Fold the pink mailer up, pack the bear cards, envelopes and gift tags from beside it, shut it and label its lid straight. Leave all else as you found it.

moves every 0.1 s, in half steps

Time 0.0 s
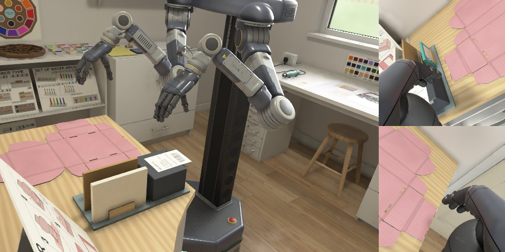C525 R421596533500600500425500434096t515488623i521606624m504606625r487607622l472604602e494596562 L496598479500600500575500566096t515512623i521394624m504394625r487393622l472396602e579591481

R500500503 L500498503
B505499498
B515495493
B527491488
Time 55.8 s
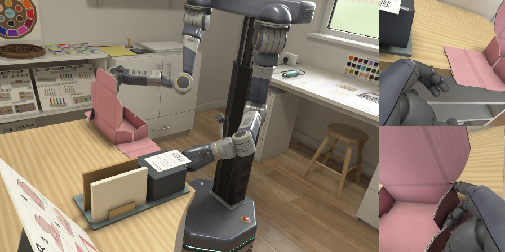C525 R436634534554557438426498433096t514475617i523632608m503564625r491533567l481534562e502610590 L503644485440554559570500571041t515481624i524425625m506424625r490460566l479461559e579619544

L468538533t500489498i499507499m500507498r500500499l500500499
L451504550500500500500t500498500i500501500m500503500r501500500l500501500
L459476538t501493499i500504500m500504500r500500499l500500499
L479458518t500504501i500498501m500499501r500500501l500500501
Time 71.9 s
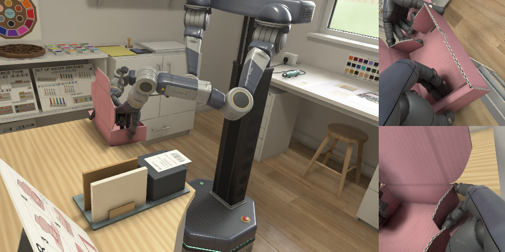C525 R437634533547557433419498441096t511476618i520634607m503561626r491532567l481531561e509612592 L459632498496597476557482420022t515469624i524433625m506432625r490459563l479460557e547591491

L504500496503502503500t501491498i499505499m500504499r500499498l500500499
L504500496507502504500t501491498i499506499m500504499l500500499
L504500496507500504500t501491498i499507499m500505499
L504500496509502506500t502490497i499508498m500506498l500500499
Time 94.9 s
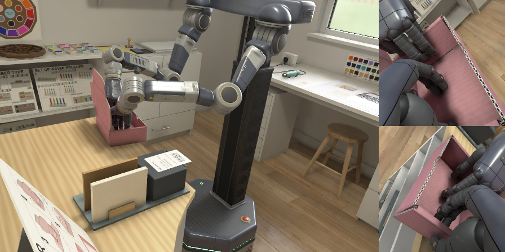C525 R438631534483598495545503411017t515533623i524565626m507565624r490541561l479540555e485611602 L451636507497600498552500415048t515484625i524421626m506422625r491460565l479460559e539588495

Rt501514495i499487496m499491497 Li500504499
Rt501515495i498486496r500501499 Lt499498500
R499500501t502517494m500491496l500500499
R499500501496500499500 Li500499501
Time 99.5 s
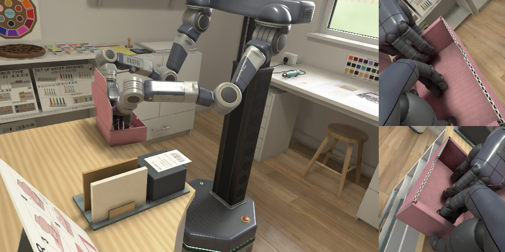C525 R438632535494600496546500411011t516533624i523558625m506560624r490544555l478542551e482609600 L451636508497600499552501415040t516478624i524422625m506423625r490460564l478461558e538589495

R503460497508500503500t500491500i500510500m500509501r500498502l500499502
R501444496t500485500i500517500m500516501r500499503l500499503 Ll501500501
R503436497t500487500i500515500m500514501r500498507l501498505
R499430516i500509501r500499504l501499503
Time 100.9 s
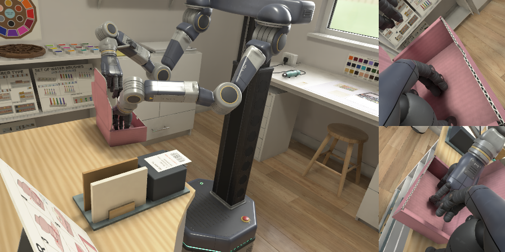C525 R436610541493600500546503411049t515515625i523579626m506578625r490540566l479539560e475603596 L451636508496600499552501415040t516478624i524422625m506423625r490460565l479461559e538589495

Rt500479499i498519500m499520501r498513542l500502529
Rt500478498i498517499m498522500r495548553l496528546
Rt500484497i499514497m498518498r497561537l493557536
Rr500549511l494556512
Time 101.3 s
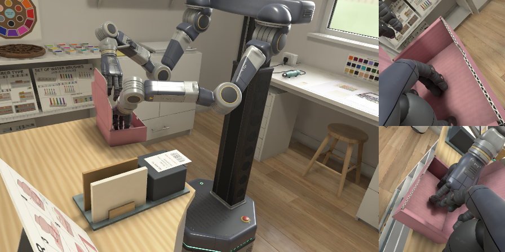C525 R436610541493600500546503411096t515490624i521602625m504603626r486582623l476567608e475603596 L451636508496600499552501415040t516478624i524422625m506423625r490460565l479461559e538589495

Rl497533497
Rm500501500r501510498l499513495
Rr500505499l500505498
Rl500504498
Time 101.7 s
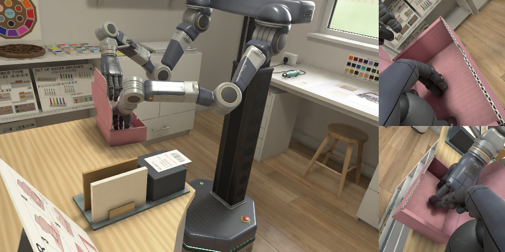C525 R436610541493600500546503411096t515488623i521606624m504606625r488606622l472602603e475603596 L451636508496600499552501415040t516478624i524422625m506423625r490460565l479461559e538589495

hold
Rl500502499
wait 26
R493492499494484506500t500506502i500494501m500495500r500495500l500496502
R486482497490466513500
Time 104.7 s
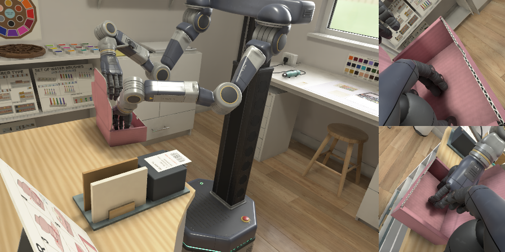C525 R435609541489599496554503416096t515491624i521602625m504603625r488604622l472602604e474602596 L451636508496600499552501415040t516478624i524422625m506423625r490460565l479461559e538589495

R482478496489458514500i500496501m500499500r500495500
R482480496489458514500m500498500l500498501
R482480496487460516500e465478510
R482480496489458514500e458476523
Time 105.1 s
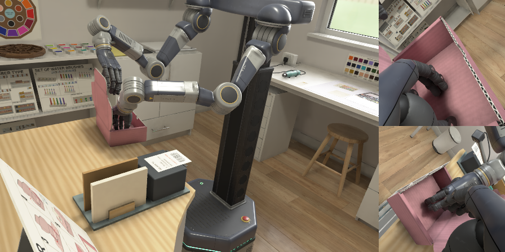C525 R430604540481597483577504437092t515494625i521600625m504601625r488601622l472599605e467598597 L451636508496600499552501415040t516478624i524422625m506423625r490460565l479461559e538589495

R479480496489458514500e453468524
R473480490489460514500e453464521
R465484473490468510500e451452513
R459488459493478507500e456444496
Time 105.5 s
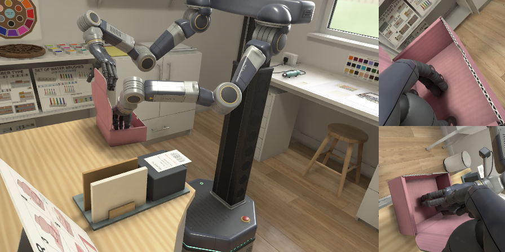C525 R423600535479593470591507460092t515494625i521600625m504601625r488600622l472599605e456589601 L451636508496600498552501415040t516478624i524422625m506423625r490460565l479461559e539589495

R472494472496490504500
R493498490
hold
hold
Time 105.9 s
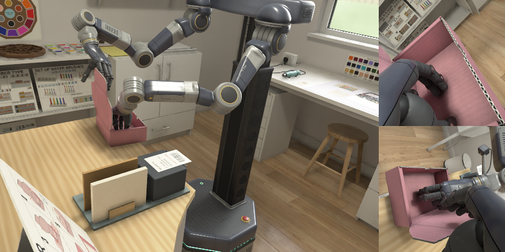C525 R421599533479592468592508462092t515494625i521600625m504601625r488600622l472599605e454585600 L451636508496600498552501415040t516478624i524422625m506423625r490460565l479461559e539589495

R510508484500496500500t500504500i500496500m500495500r500496500l500487504
R515514470500494500500t500511500i500488500m500488500r500488500l500477504
R515512470t500511500i500488500m500488500r500488500l500480503
R514508477500504500500t500510500i500489500m500488500r500488500l500487500
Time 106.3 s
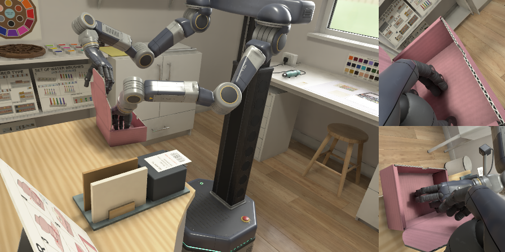C525 R424602527480592468593508464069t515505625i521588625m504588625r488588622l472577609e455585598 L451636508496600499552501415040t516478624i524422625m506423625r490460565l479461559e538589495

R511506489500514500500t500510500i500488500m500488500r500488500l500504500
R507502499500520500500t500510500i500489500m500488500r500488500
R507500504500520500500t500497500i500488500m500488500r500488500l500506500
R509500508500518500500t500503500i500499500m500501500r500497500l499499500
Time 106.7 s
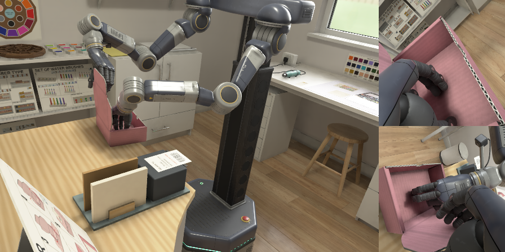C525 R425602528476592471587508452050t514509625i521573626m504573625r488573622l473582609e457589599 L451636508496600498552501415040t516478624i524422625m506423625r490460565l479461559e538589495

R510500507500520500500t502517498i500496499m500501499l499498500
R510500507500524500500t503532494i499490497m500498498
R514498506500526500500t503530493i499488497m500495498l499497501
R517498503500528500500t503529491i500484496m500488498r500498500l499496501
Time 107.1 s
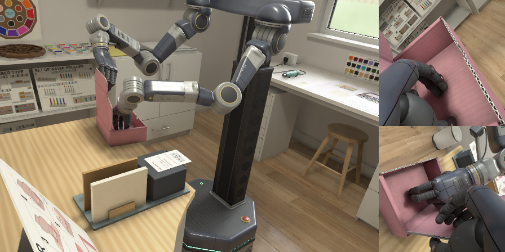C525 R427602530470592476577508437020t516533621i520563623m504572623r488575622l473582609e461594601 L451636508497600498552500415041t516478624i524422625m506423625r490460565l479461559e538589495

R518496499497528497500i500488498m500488499r500489500l499497500
R518494496496528493500t502512496m500490500r500487500l499498500
R518494493493528493500t501502501i500498501r500488500
R520494491490528493500t501499501i500499501m500498501r500492500l498498500
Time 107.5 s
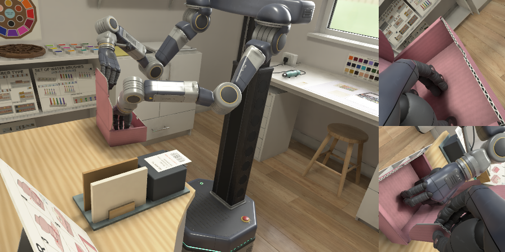C525 R431601529469593478562502422004t515539621i521555622m504560623r488561622l474580609e465599602 L451636508497600498552500415041t516478624i524422625m506423625r490460565l479461559e538588495

R518494490490528493500t501498501i500501501m500499501r500494500l497499500
R517496489490524493500t500497501i500501501m500499501r500496500l499499500
R515496484490520493500t500497502i500502502l499499500
R514498483489518494500t500498501i500502501m500500501r500498500
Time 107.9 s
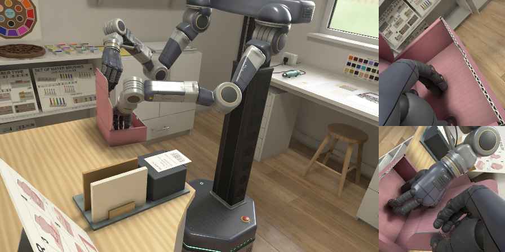C525 R434600527470593476547492412012t514531624i521557624m504559624r488556622l474578609e470603603 L451636508496600498552501415041t516478624i524422625m506423625r490460565l479461559e538588495

R513498482489512494500t501499501i500502501l499499500
R513500482490506496500t501500500l499499500
R507500487494502497500t501500500m500501500
Ri500501500l499499500
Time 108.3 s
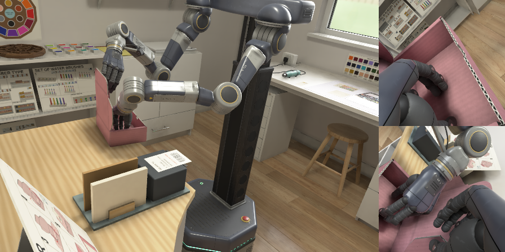C525 R436600524472592472543486411017t514527624i521559625m504560625r488555622l474577609e474605603 L451636508496600498552501415041t516478624i524422625m506423625r490460565l479461559e538588495

hold
R499500501t501501500
R494500514l499499500
R489500528
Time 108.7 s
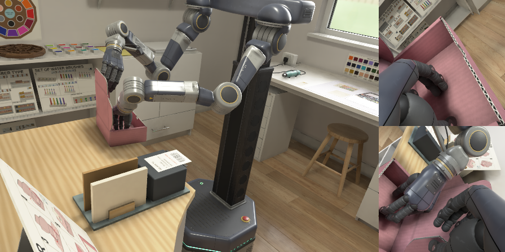C525 R435600526472592472543486411019t514526625i521559625m504560625r488555622l473576609e473605604 L451636508496600499552501415040t516478624i524422625m506423625r490460565l479461559e538588495

R487490535
R490474535t501497500i500510501m500509501r500512500l500497500
R496450530i500510500
R500458514500500500500m500507500r500509499
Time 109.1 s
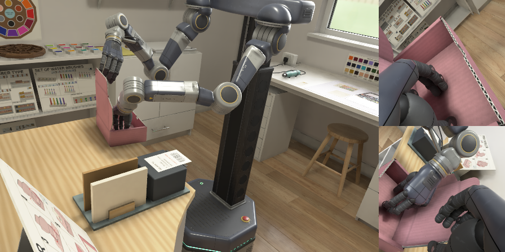C525 R433592533472592471543485411029t515524625i521568625m504568626r488565622l473573609e471604605 L451636508496600498552501415040t516478624i524422625m506423625r490460565l479461559e538588495

Rr500506500
R500500500
R501500499 L500500500500500500500
hold
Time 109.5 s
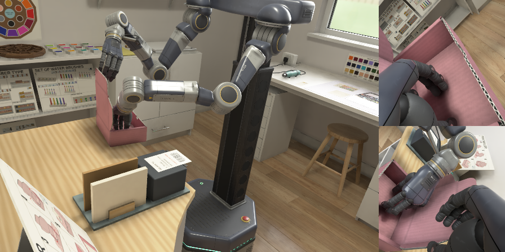C525 R433592533472592472543485411031t515524625i521569625m504570625r488570622l473573609e470603605 L451636508497600498552500415043t515481624i523422625m506423625r490460565l479461559e538588495

hold
hold
R503498503 Lt499502500
Lt500503500m500499500r500500501l500500501
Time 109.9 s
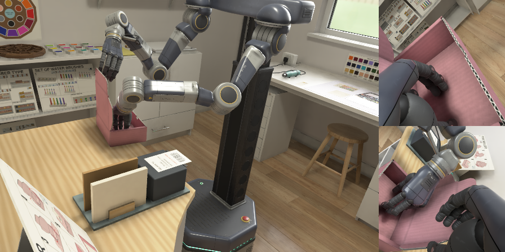C525 R433592533472592472543486411031t515524625i521569625m504570625r488570622l473573609e470603605 L451636508497600498552500415043t515481624i523423625m506423625r490460565l479461559e538589495

R501488504 L504508499
R500472511501498499500 L506516497t500504500
R489472540501496499500 L507520496
R475484574501498499500 Lt499505500
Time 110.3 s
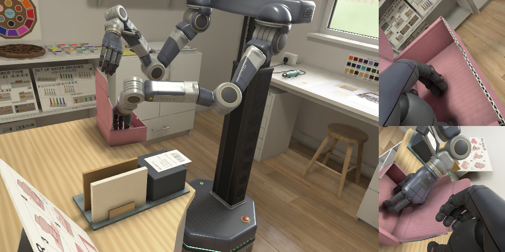C525 R431587540473592472544486411031t515524625i521569625m504570625r488570622l473573609e467601605 L451636508496600499552501415044t515481624i523422625m506422625r490460566l479461560e538589495

R478492565 Lt500506501
R490498527
R499500501 Lt500506501i501500501
Lt500506501
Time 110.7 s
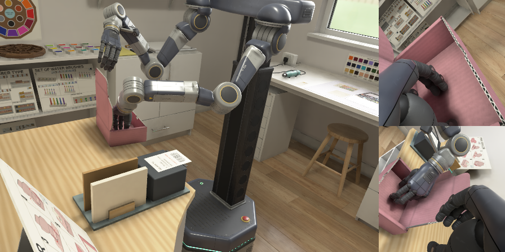C525 R429586546473592472544486411031t515524625i521569625m504570625r488570622l473573609e466601608 L450636508496600499552501415044t515482624i524423625m506422625r490460566l479461560e538589495

Lt499507501
hold
L507520499t499508501
R501498499 Lt499509501
